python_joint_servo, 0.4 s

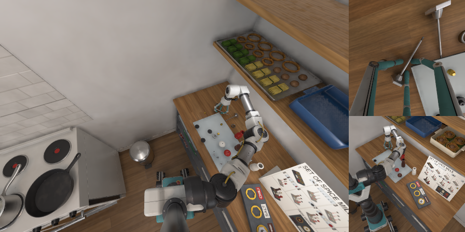R joints 73 54 -67 53 -103 89 27, 628 -488 12, 0 0 -100, -87 50 0, 30, tips 0 -19 200, 16 10 200, -23 13 199. Torso joints 363. Base. Camera 69 -17 1011, 48 -4 -88, -10 -100 -1
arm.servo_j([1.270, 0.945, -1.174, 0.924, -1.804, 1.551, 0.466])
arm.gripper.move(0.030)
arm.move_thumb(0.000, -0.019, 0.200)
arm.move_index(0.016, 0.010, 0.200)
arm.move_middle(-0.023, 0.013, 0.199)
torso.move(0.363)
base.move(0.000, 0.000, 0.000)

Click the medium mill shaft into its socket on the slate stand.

arm.gripper.move(0.010)
arm.move_thumb(0.000, -0.006, 0.199)
arm.move_index(0.001, 0.000, 0.199)
